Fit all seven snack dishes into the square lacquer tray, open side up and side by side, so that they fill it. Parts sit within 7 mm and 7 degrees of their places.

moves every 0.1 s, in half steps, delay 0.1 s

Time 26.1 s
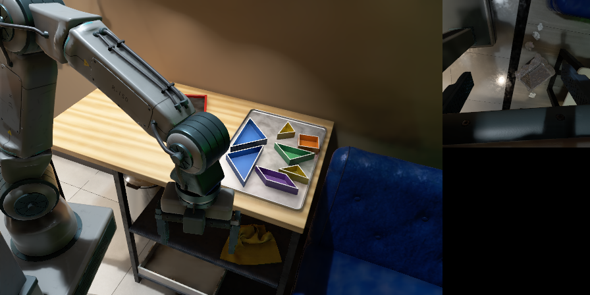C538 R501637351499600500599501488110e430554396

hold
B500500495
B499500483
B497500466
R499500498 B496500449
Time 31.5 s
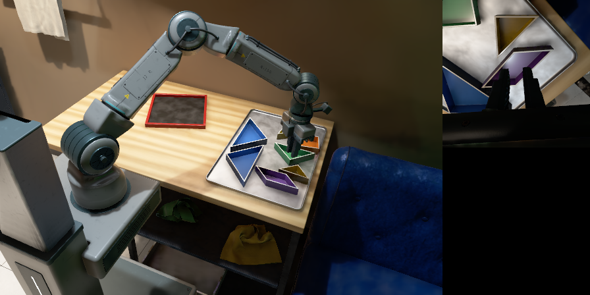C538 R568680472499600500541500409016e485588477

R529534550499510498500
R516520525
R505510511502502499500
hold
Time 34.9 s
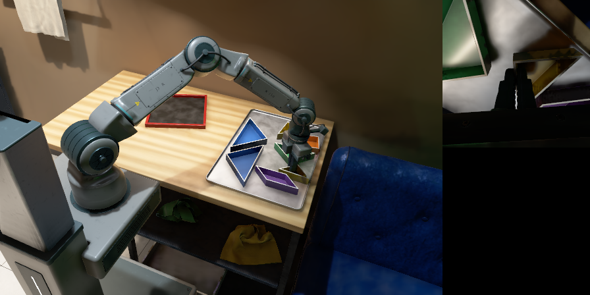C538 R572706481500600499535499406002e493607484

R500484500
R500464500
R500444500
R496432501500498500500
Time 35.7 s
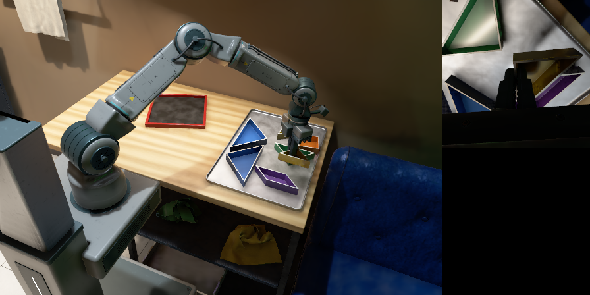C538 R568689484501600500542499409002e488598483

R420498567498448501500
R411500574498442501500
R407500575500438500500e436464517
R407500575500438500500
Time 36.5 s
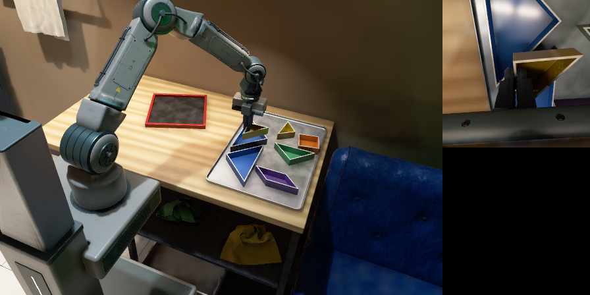C538 R531688514500600500596500472002e463582489

R407500575500440500500e449486511
R408498577500440500500
R406500577500438500500
R407502575500438500500
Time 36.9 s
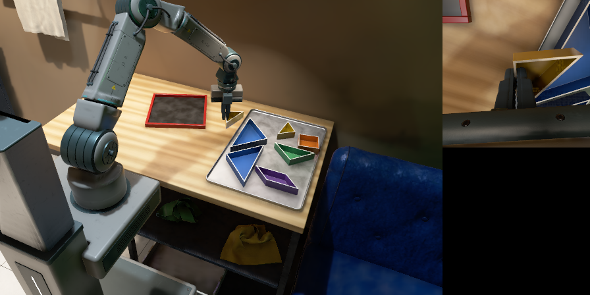C538 R511688531500600500599500517002e452579491

R409504574500440500500
R412512571500444500500
R418522568500446500500
R435526554500458500500e476518526
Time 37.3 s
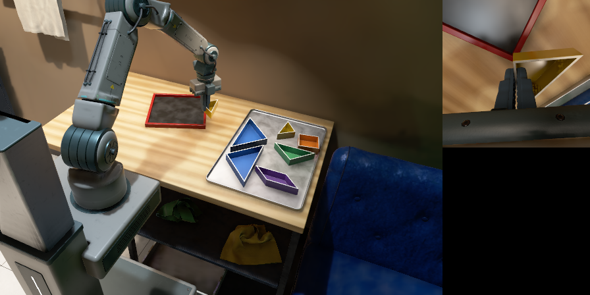C538 R492690546500600500582500557002e445578493

R453526539500470500500
R473518522502482499500
R490510507
R498502501
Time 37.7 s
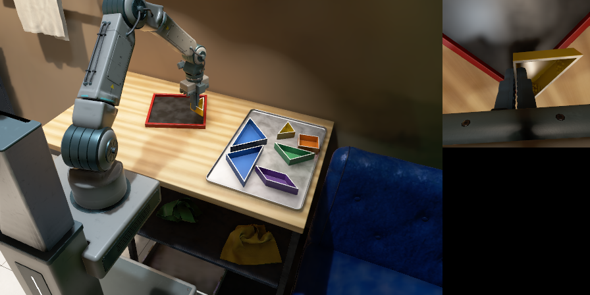C538 R483695553501600500569500572002e442582497

hold
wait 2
R501504498
R501508498
R500510500
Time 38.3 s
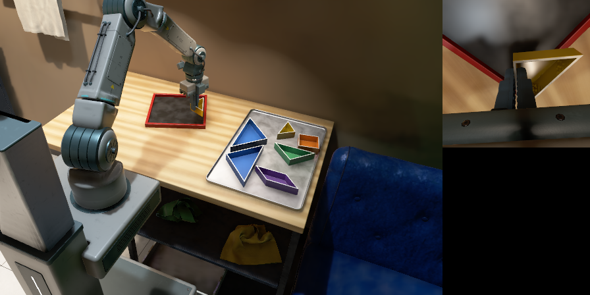C538 R483696553500600500569500572002e442582497

R500510500
R500514500
R500518500
R500520500
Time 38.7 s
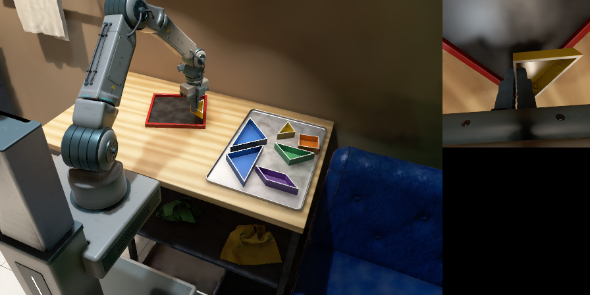C538 R483698553500600500569500572002e442583498

R502522499
R502522499
R500520500
R500516500
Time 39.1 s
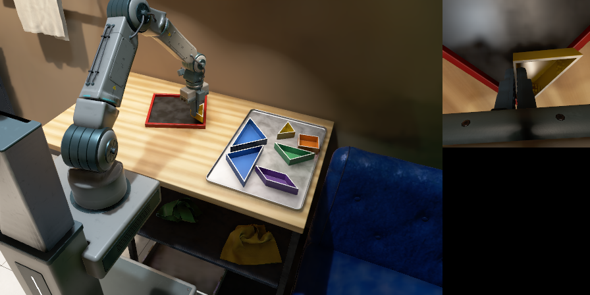C538 R483703553500600500569500572002e443586500

R500512500
hold
hold
hold
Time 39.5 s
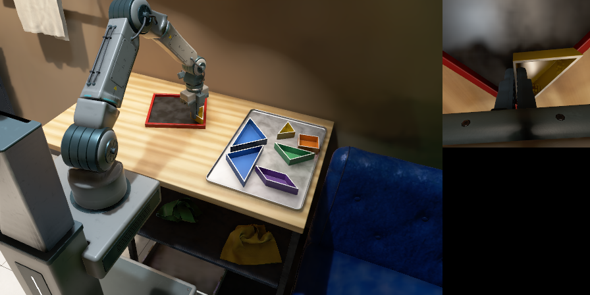C538 R483706553500600500569499572002e444587501

R500500500500500500513
hold
hold
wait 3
R500496500
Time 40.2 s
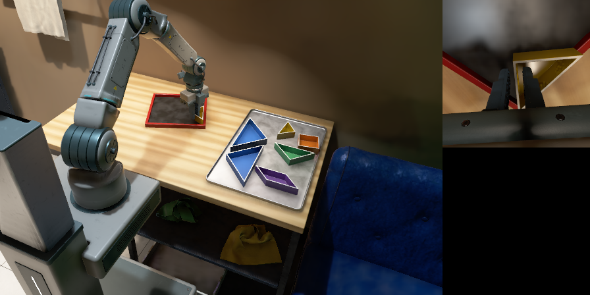C538 R483706553500600500569499572015e444587501

R500486500
R500468500
R499450498
R502440493
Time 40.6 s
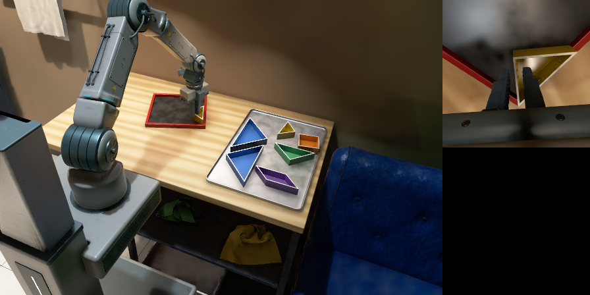C538 R483701553500600500569499572015e443585500

R506442486500502500500
R518458470500504500500
R527474450500508500500e502474472
R538490429500512500500e508476471
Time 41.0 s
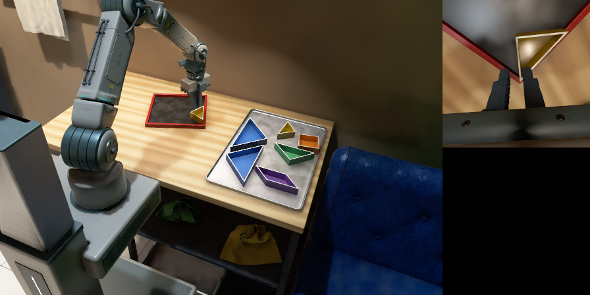C538 R486691549501600500571499571015e442578494

R544496414498514501500
R550500408498514501500
R552500406500516500500
R551500404500516500500
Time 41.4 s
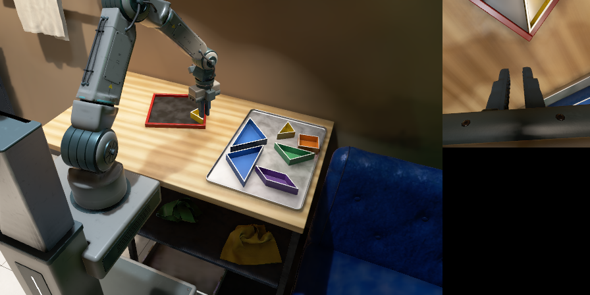C538 R495690531500600500578500563015e446573487

R551500404498516501500
R551502404498516501500
R551502404500516500500
R551502404500514500500e527492471
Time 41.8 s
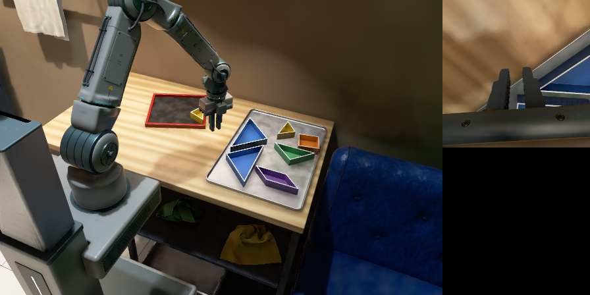C538 R506690510500600500585500553015e452569478

R549506404498514501500
R547516411498514501500
R543522419500514500500
R533524436500510500500
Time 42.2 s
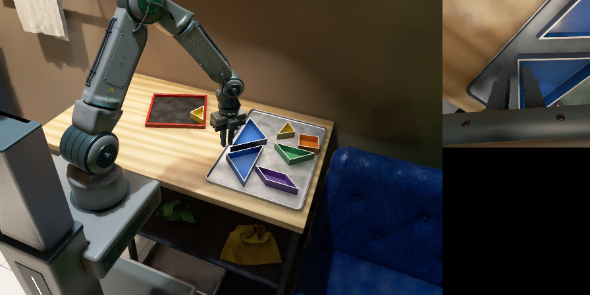C538 R516692490500600500590500544015e459568473

R523520458500508500500
R512514478
R505508490
R501502498
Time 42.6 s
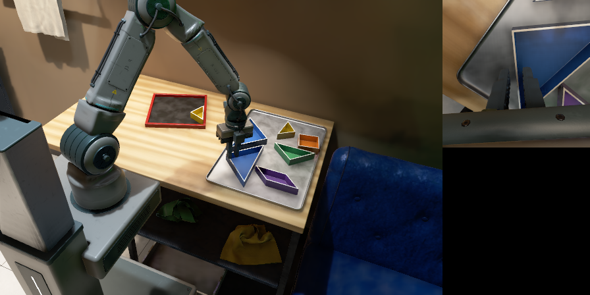C538 R521696482499600500592501540015e465569470

hold
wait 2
R500512500
R500524500
R500532500
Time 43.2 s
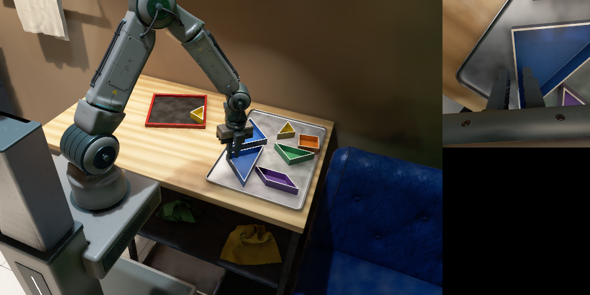C538 R521697482500600500592500540015e466570471

R500532500
R500528500
R498524501
R500518500
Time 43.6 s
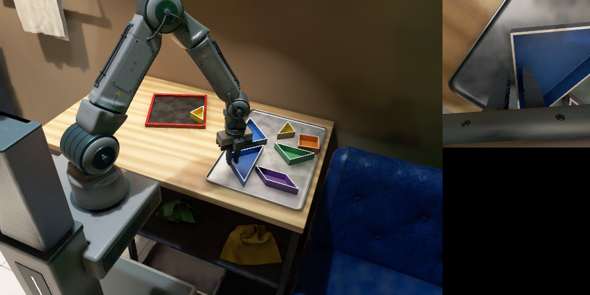C538 R521703482499600500592501540015e470573472

R500512500
R500504500
hold
R500500500498500501485
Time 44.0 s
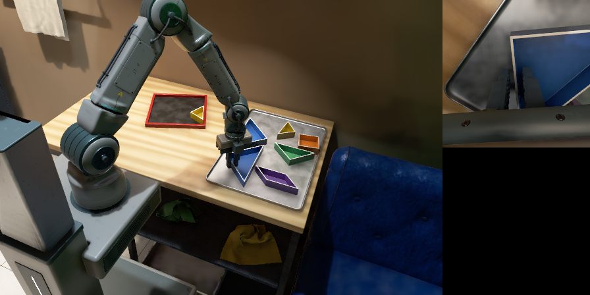C538 R521706482499600500592501540015e471575473

hold
R500500500500500500500
hold
hold
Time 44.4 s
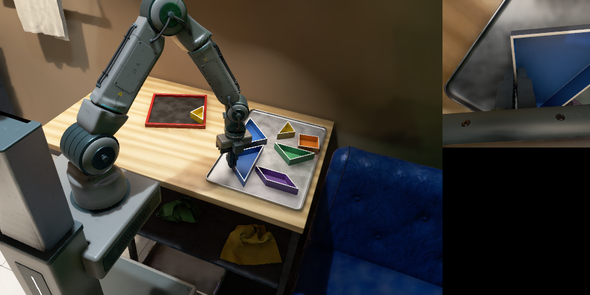C538 R521706482500600499592501540003e471575473

hold
R500494500
R500484500
R500462500
R500442500e464472490
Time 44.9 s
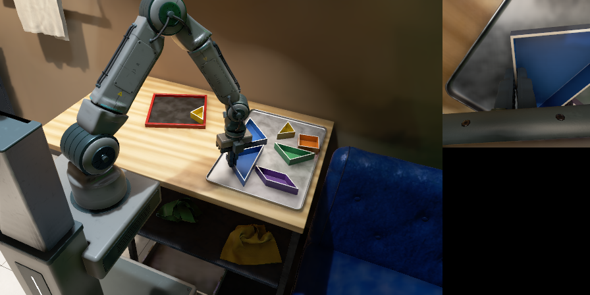C538 R520705482499600499592501540003e470574473

R497432503499502498500
R491434511499504498500
R477452528500512500500
R460472549500522500500
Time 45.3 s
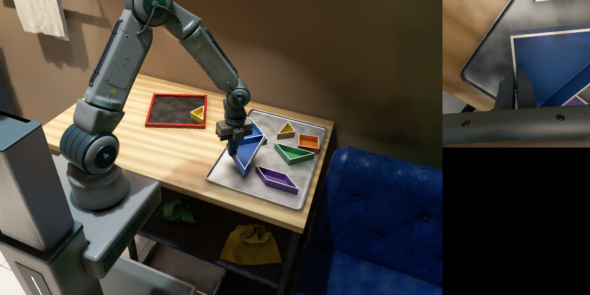C538 R520692483500600499592501538003e462568470

R439490576500532500500
R423496593502538499500
R415500602502542499500
R414500604500544500500e430510545
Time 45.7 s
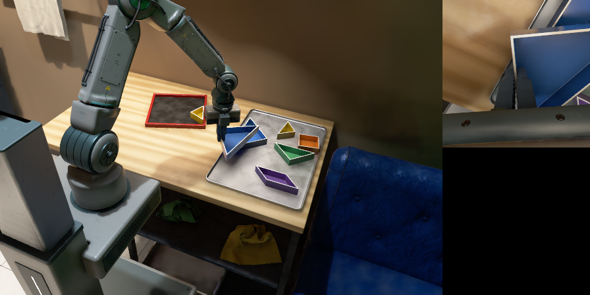C538 R508688498500600499598501517003e451566474

R412500607500544500500e428516546
R410498607502544499500e429518543
R412498605502546499500e431522541
R412500605500546500500
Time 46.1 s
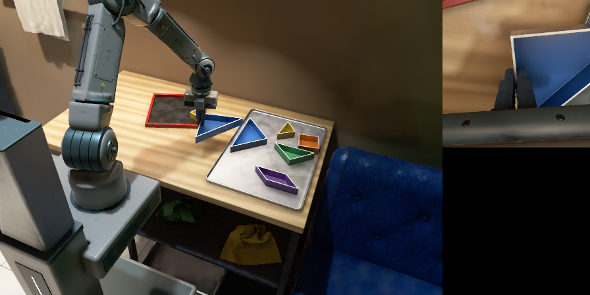C538 R489688520500600499599500485003e436569484

R412502605500546500500
R414504604500544500500
R417512601500544500500
R424520595500540500500e443554546
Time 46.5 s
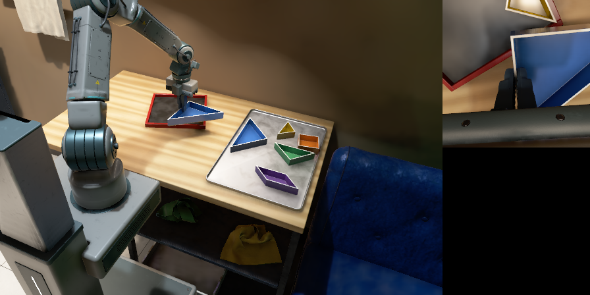C538 R471689543500600499588499453003e422576493

R438526574502532499500
R455524553502524499500
R477516528500514500500
R491508511
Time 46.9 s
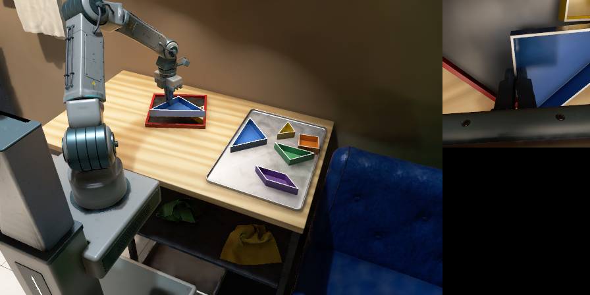C538 R457694559500600499574499433003e413586501

R499504502
hold
R502498499
hold
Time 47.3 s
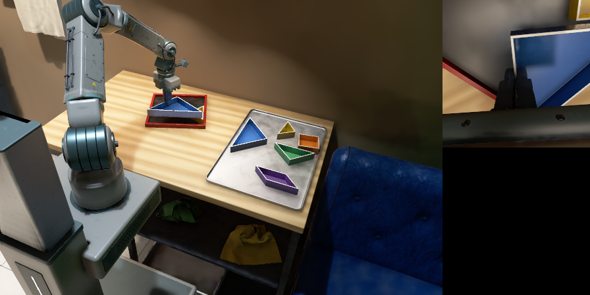C538 R456696561500600499572499431003e412588502

hold
hold
R502502499499502496500
R502506499498502494500
R500510500
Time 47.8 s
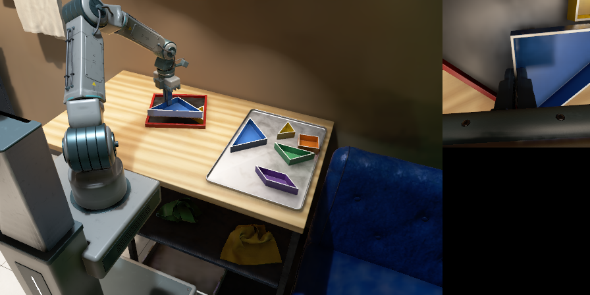C538 R456696561501600499572498431003e412588502

R500510500
R500514500
R500516500
R500520500
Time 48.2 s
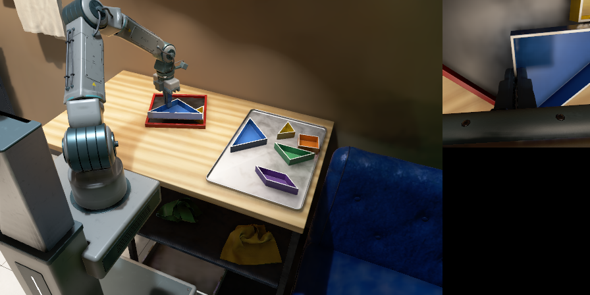C538 R456699561502600498572497431003e411589503

R499522498
R499522498
R500520500
R502516499
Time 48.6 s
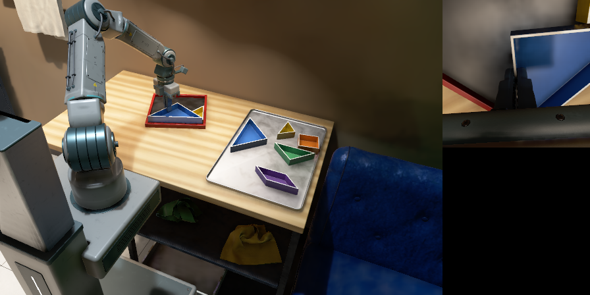C538 R456704561502600498572497431003e412592505

R502510499
hold
hold
R500500500500500500513
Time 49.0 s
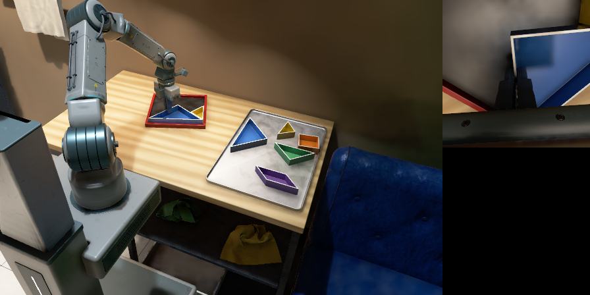C538 R456706561502600498572497431003e412593506

hold
hold
hold
hold
hold
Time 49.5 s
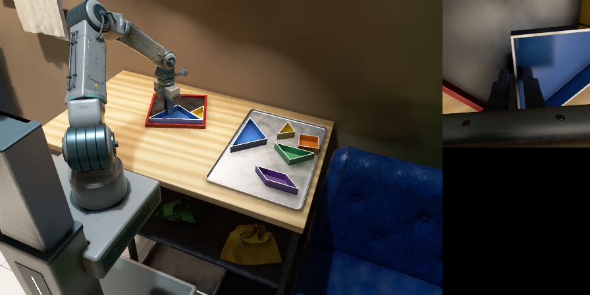C538 R456706561502600498572497431016e412593506

R500494500
R500484500
R499464498
R501446498
R512438497500498500500
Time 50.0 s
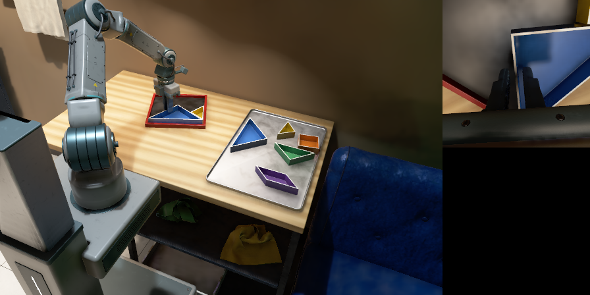C538 R456702561502600498572497431016e412591505

R525444493499496498500e503474480
R551462483501494498500e517480487
R578482475503490497500e540484493
R609494466505486496500e562486497
